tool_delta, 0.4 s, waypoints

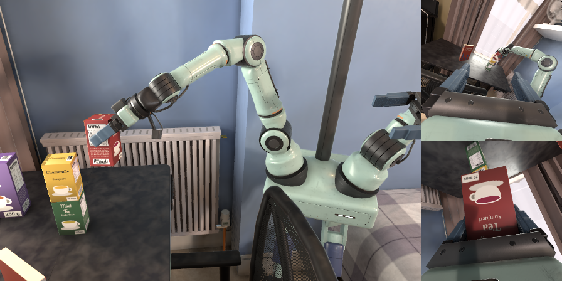R -299 400 819, -80 60 -5, -6 -15 -99, 83. L 392 277 669, -100 7 1, -2 -33 94, 94. Camera 1530, 0 45 89, 100 -1 0

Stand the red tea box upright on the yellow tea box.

R463505506496497476499 L500500500
